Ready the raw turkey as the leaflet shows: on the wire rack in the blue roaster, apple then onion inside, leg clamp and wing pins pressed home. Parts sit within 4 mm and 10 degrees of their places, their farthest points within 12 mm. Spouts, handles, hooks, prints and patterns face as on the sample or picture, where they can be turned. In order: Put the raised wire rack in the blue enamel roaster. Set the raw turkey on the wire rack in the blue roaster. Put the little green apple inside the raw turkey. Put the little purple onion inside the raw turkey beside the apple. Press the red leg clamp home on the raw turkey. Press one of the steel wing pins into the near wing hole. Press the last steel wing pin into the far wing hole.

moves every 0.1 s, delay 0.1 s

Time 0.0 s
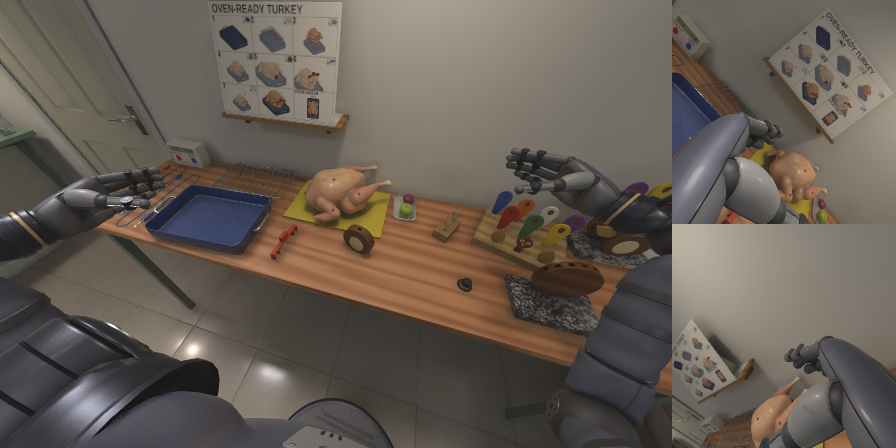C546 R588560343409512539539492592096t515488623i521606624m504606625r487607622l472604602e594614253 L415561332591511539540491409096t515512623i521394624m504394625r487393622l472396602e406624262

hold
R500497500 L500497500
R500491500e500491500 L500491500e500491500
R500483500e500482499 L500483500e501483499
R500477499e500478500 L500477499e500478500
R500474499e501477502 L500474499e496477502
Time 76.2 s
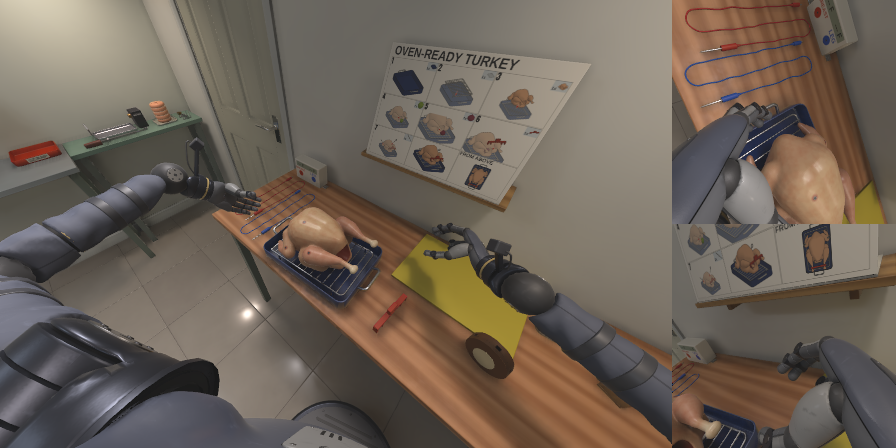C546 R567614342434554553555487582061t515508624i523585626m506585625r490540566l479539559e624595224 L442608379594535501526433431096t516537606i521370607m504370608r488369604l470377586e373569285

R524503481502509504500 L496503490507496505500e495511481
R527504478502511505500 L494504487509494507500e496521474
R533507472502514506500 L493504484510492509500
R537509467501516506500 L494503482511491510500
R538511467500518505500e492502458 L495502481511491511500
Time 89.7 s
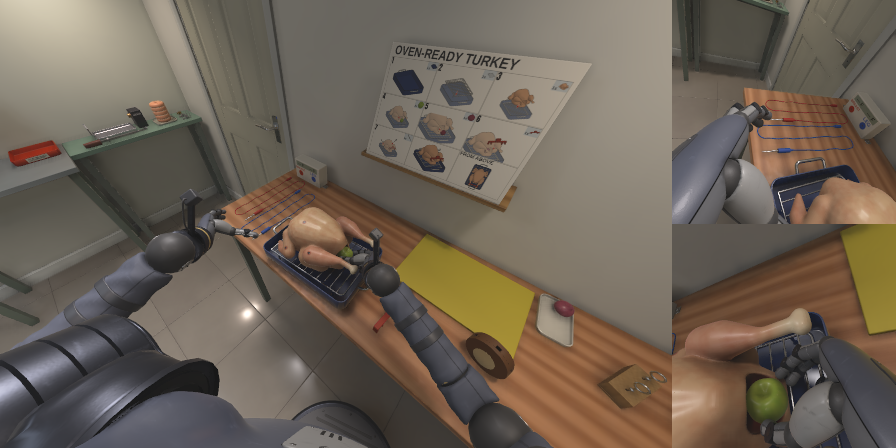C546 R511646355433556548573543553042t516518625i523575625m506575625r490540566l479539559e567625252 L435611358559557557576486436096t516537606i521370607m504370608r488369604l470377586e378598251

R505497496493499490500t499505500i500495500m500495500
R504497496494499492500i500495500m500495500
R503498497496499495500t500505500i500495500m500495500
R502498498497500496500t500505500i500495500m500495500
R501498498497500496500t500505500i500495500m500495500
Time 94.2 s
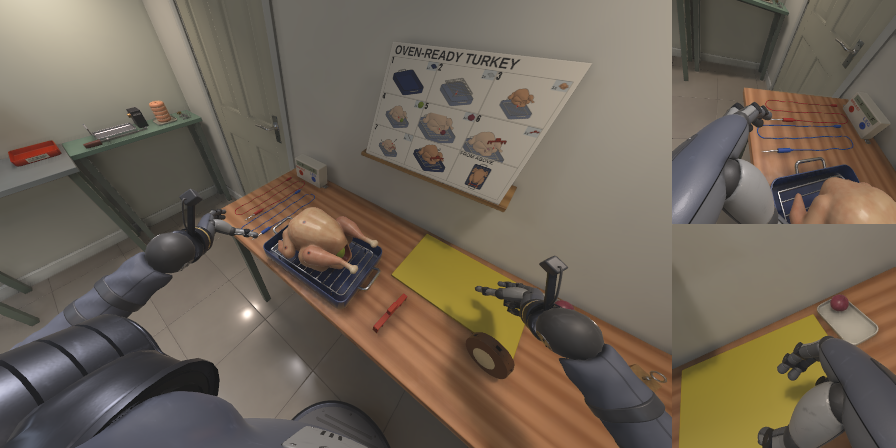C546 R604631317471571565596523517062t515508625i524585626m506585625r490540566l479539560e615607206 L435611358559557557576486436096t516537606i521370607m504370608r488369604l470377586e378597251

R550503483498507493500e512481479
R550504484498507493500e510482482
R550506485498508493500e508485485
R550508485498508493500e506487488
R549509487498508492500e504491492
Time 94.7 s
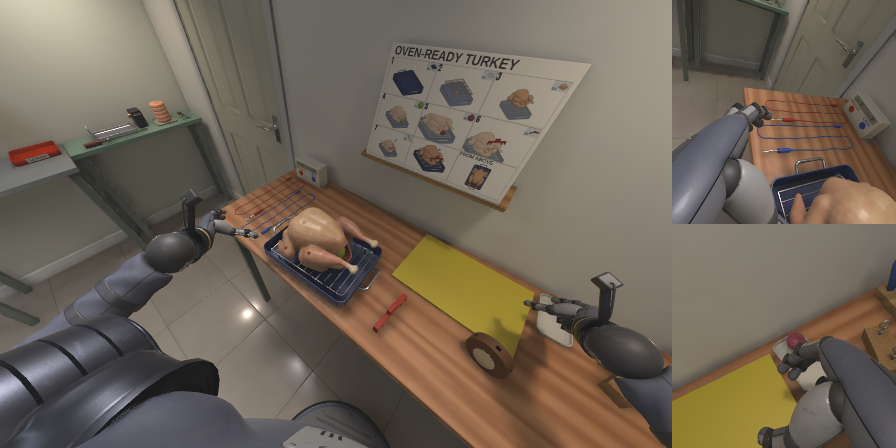C546 R633634308490576564599511503062t515508625i524585626m506585625r490540566l479539560e620598196 L435611358559557557576486436096t516537606i521370607m504370608r488369604l470377586e378598251

R550511489498509491500e502497497
R549514492498510491500e498505504
R548518496498511491500e495512511
R542524504498512491500e490521521
R534529511498511491500e486526530
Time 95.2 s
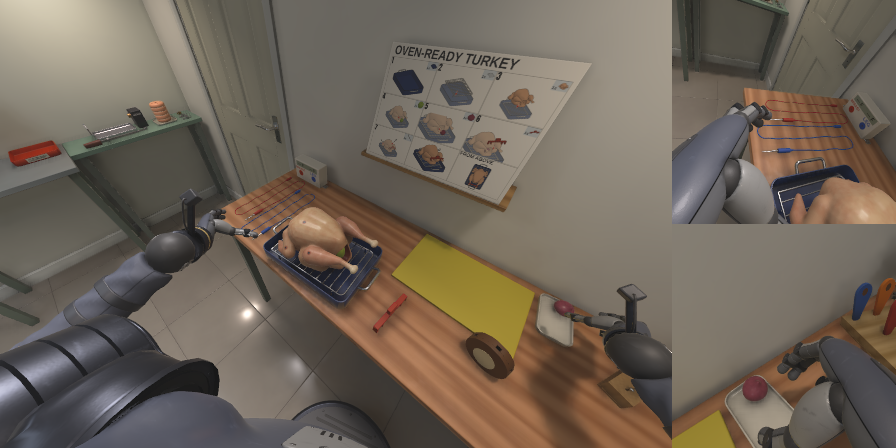C546 R661643305515578561598494483062t515508625i524585626m506585625r490540566l479539560e619601200 L435610358559557557576486436096t516537606i521370607m504370608r488369604l470377586e378597252

R521527516499507494500e487522530
R510522517
R503512511
hold
R499500500
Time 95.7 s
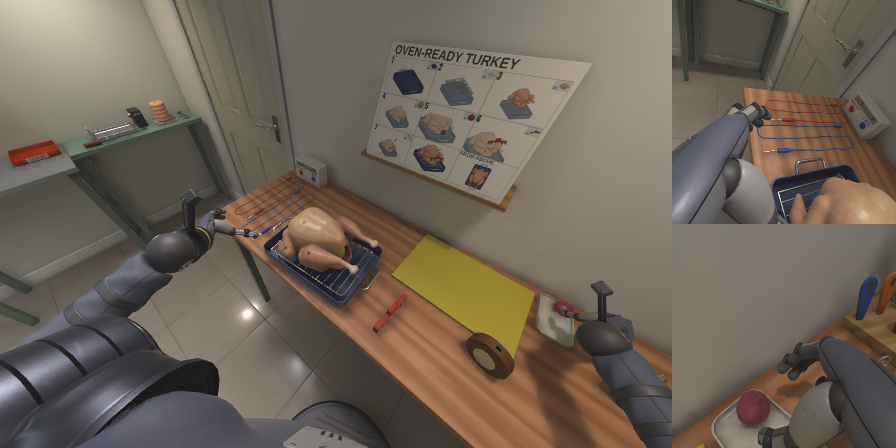C546 R667653311522578559597489477062t515508625i524585626m506585626r490540566l479539560e615608210 L435611358559557557576486436096t516537606i521370607m504370608r488369604l470377586e378597251

hold
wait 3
R499500500
hold
hold
hold
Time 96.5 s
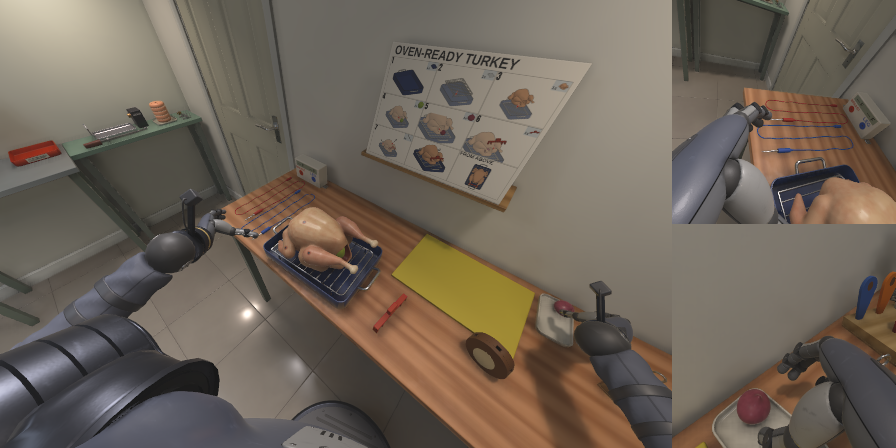C546 R667653311522578559597489477062t515508625i524585626m506585625r490540566l479539560e614609210 L435611358559557557576486436096t516537606i521370607m504370608r488369604l470377586e378597251

R502508507
R505517513
R506518514
R505516513
R504514511
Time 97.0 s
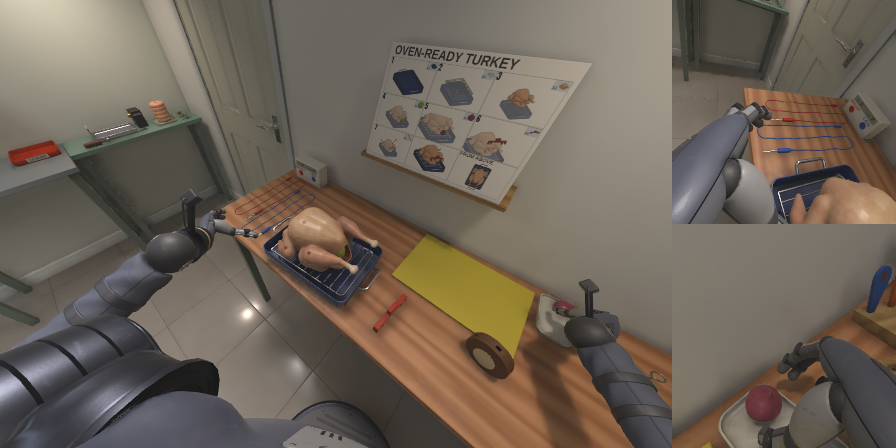C546 R669660317522578559597489478062t515508625i524585626m506585625r490540566l479539560e611612218 L435611358559557557576486436096t516537606i521370607m504370608r488369604l470377586e378597251

R503512509
R502506505
hold
hold
R500500499
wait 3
R501500499
hold
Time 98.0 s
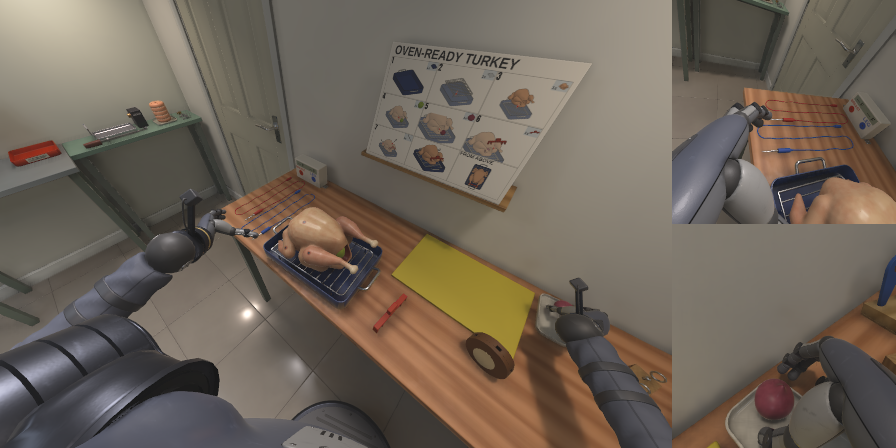C546 R670663319522577559597489477062t515508625i524585626m506585625r490540566l479539560e610613222 L435611358559557557576486436096t516537606i521370607m504370608r488369604l470377586e378597251

hold
hold
Rt500505500i500496500m500495500
hold
Ri500496500m500495500
Rt500504500i500495500m500495500
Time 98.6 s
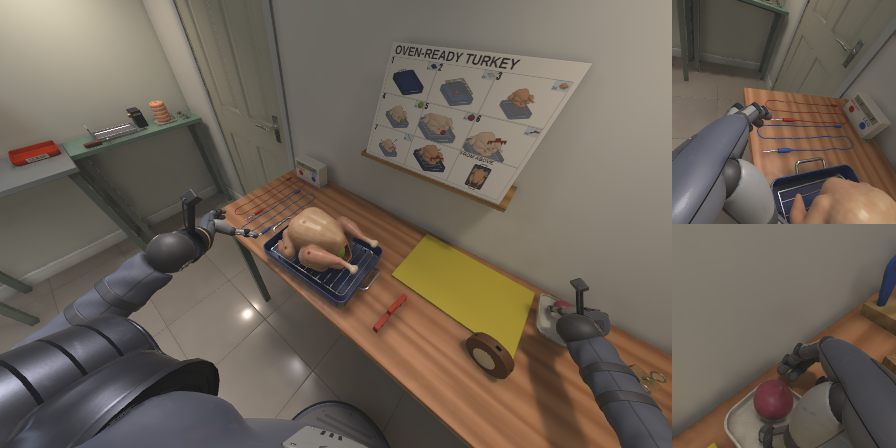C546 R670663319522578559597489477054t515512625i524582626m506581626r490540566l479539560e610613221 L435611358559557557576486436096t516537606i521370607m504370608r488369604l470377586e378597251

Rt500504500i500495500m500495500
Rt500504500i500495500m500495500
Rt500504500i500494500m500495500
Rt500504500i500494500m500495500
Rt500504500i500494500m500494500
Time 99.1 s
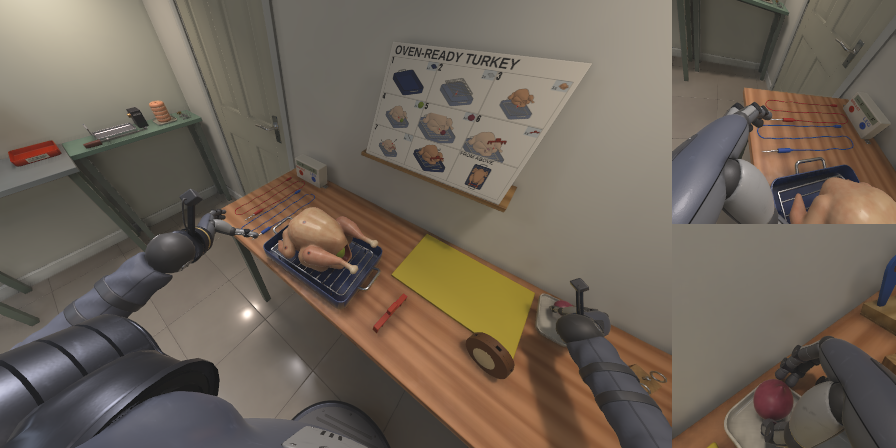C546 R670663319522578559597489477042t515517625i524574626m506574626r490540566l479539560e610613221 L435611358559557557576486436096t516537606i521370607m504370608r488369604l470377586e378597251

Rt500502499i500498499m500499499
Rt500507499i500497499m500498499r500501499l500500499
Rt501511498i499496499m500497499r500500497l500500497
R500495500t501512498i499494499m500496499l501500497
R499486499t501512498i499493499m500495499r500500497
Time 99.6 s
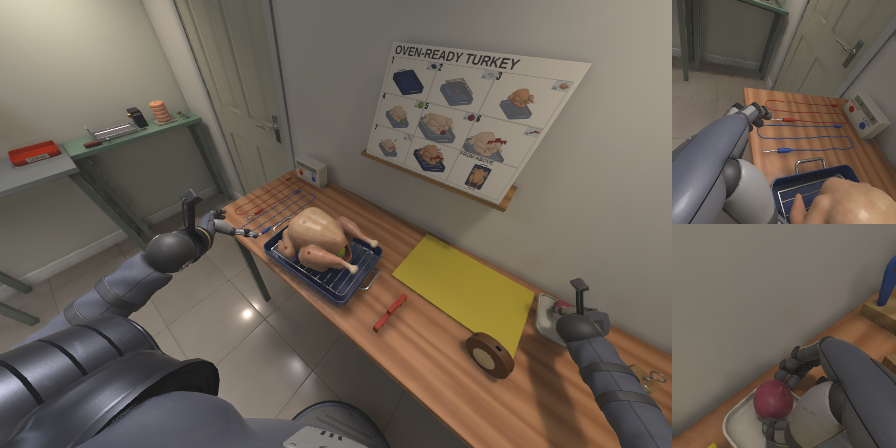C546 R670663319522578559597489477038t515519624i524573625m506572625r490540564l479539558e610613221 L435611358559557557576486436096t516537606i521370607m504370608r488369604l470377586e378597251

R499478497i499492498m500494498r500500497l501501497e509492492
R499475497r500500497e510490491
R499476497i499492499r500500497
R499479498i500494499r500500497l500500498
R500486499
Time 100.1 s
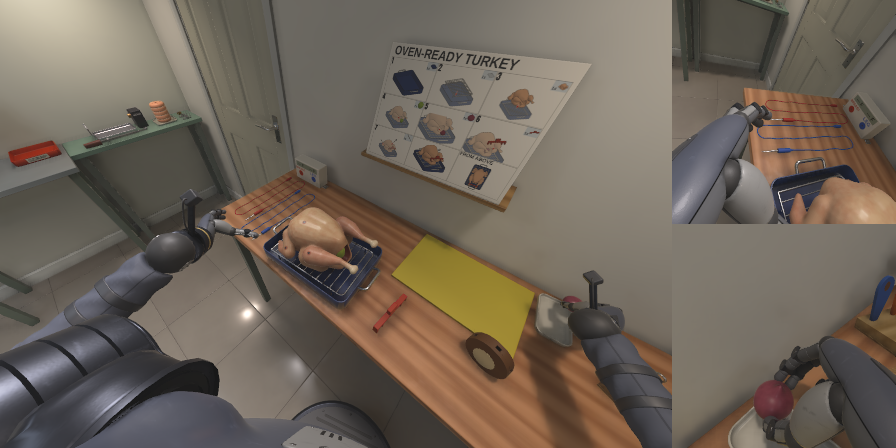C546 R670652318523578559597489477034t515521624i523571625m506570625r490540560l479540554e614609217 L435611358559557557576486436096t516537606i521370607m504370608r488369604l470377586e378598251

R500494500t501509499i500493499m500496500r500501498l500500498
Ri499493499l500501498
Rr499501498
Rt502511498i499492499m500495499r499501499
R492499501500499501500r499501499l500501499
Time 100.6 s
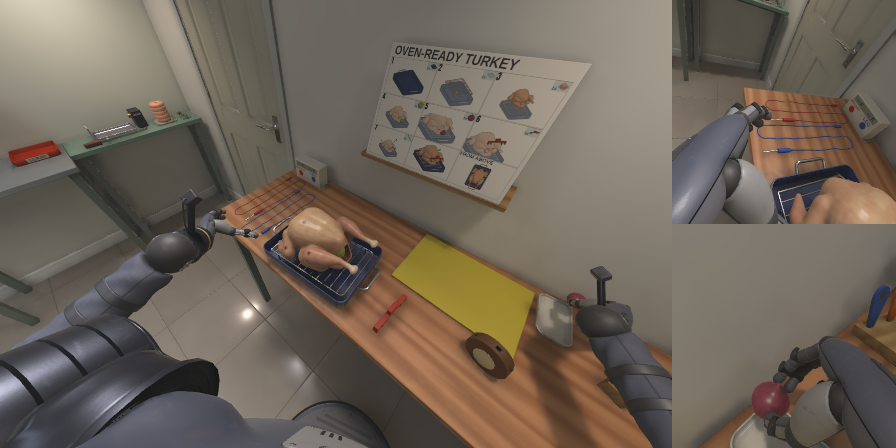C546 R670649318522578559597489477030t515523624i524569625m506567625r490541557l479541551e615608217 L435611358559557557576486436096t516537606i521370607m504370608r488369604l470377586e378598251

R479496504500497502500r500502499
R466494507501495504500
R456493509501493505500e499502495
R450492509501492505500e499502495
R449491509501492506500e497503497
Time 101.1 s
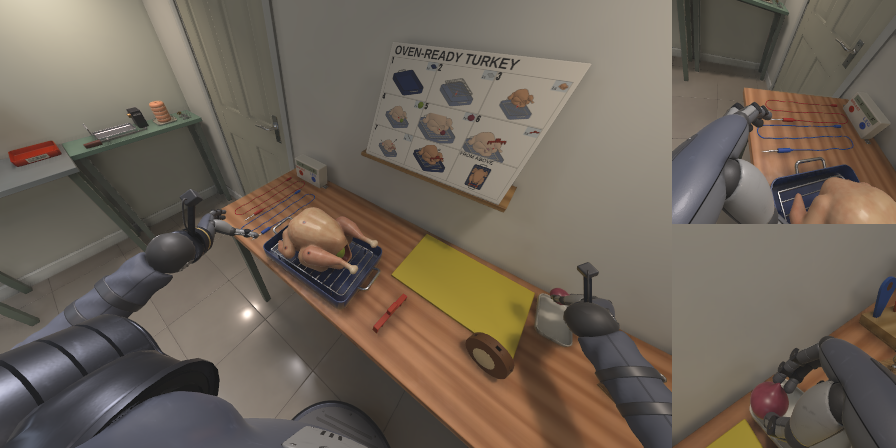C546 R653646321512578561599495486029t515523624i524569626m506566625r490543556l478542551e614610214 L435611358559557557576486436096t516537606i521370607m504370608r488369604l470377586e378598251

R450491509501491506500e496504499
R450491508501491506500e495505501
R449491507501492506500t501510498e494506502
R449491507501492506500t501508499i499494498m500498499e493507504
R450491507501491506500e492507506
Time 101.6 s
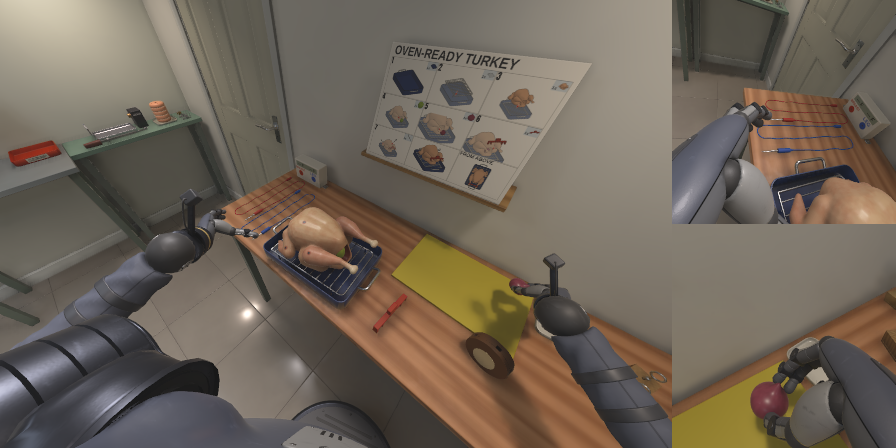C546 R623641326494577564600507501029t515523624i524569626m506566625r490543556l478542551e610613215 L435611358559557557576486436096t516537606i521370607m504370608r488369604l470377586e378598251

R449491507501491507500e492508507
R449491506501492507500e491508509
R450492506502492507500e489509510
R450492507502491507500e487509511
R449493507502491507500e486509513
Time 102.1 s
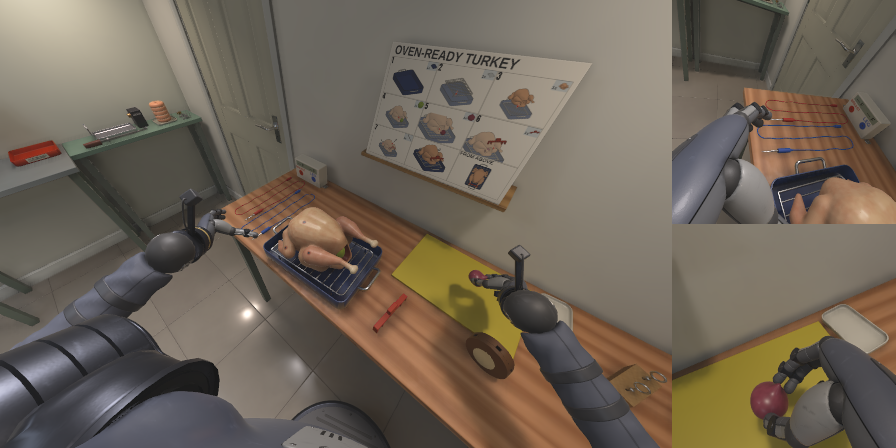C546 R594636329474573563597519518030t515523625i524569625m506566625r490543556l478542551e604618220 L435610358559557557576486436096t516537606i521370607m504370608r488369604l470377586e378597251

R449493508502492507500e485509514
R449495508502492507500e483510515
R449495508502491507500e482510515
R449496509502491507500e481509515
R449498511502491508500e480508516
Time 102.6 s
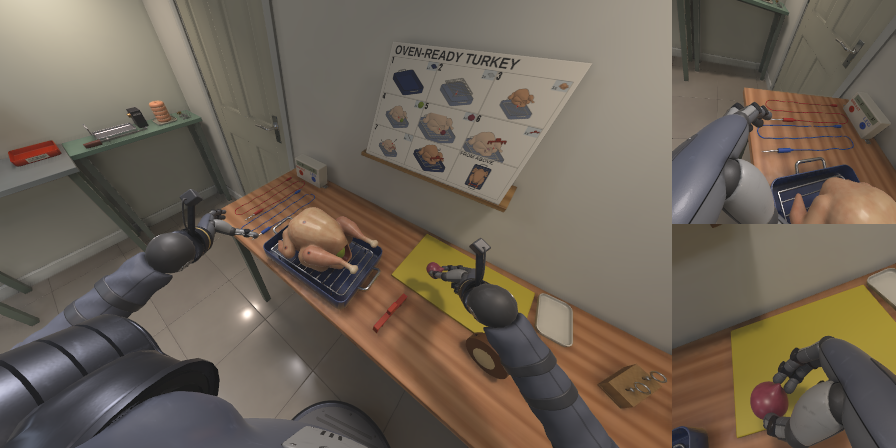C546 R565633334455566560589530534030t515523625i524569625m506566625r490543556l478542551e595623229 L435611358559557557576486436096t516537606i521370607m504370608r488369604l470377586e378597251

R450499512502491508500e480507516
R450501512502491508500e479507515
R450502513503491509500t502509498i499494499m500497499e478507515
R452506516503492508500e477506515
R455510518502493506500t502511498
